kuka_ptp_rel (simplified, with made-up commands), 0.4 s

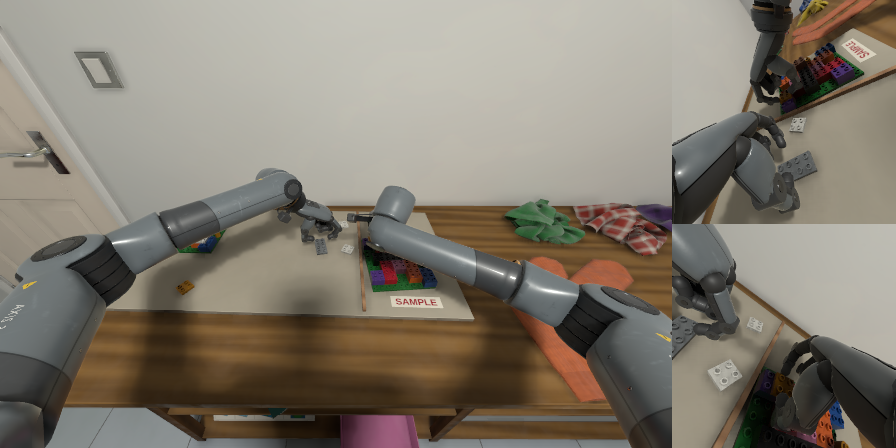R joints 59 44 -60 98 37 -75 68, 665 -83 40, 1 1 -100, 100 -4 1, 14, tips 17 25 108, 26 66 109, 6 45 64, -13 42 57. L joints 68 49 -62 84 96 -57 -25, 660 75 44, 0 0 -100, -39 92 0, 22, tips 17 -20 107, 26 -73 109, 6 -44 75, -13 -40 67. Torso joints 536. Base. Head 3 38. Camera 136 4 505, 79 4 -61, 5 -100 0

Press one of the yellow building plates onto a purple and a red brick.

R: PTP_REL {A1 0.10, A2 0.11, A3 0.19, A4 0.20, A5 0.16, A6 -0.24, A7 -0.07}
R: GRIP(12.9)
R: SET_thumb({thumb_x -1.5, thumb_y -10.4, thumb_z 2.7})
R: SET_index({index_x 1.0, index_y 11.9, index_z 5.0})
L: PTP_REL {A1 -1.04, A2 -0.38, A3 -0.26, A4 -0.27, A5 -0.59, A6 0.88, A7 -0.53}
